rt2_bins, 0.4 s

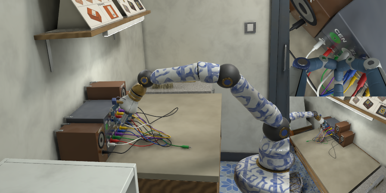R 723 182 137, 60 10 -79, 42 -88 21, 0, tips 0 -9 133, 5 3 130, -7 6 134. Base. Camera 84 1413 687, 35 -89 -30, -93 -34 -8

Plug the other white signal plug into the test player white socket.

0 128 128 128 128 128 128 205 128 116 133 140 135 135 112 137 136 128 128 128
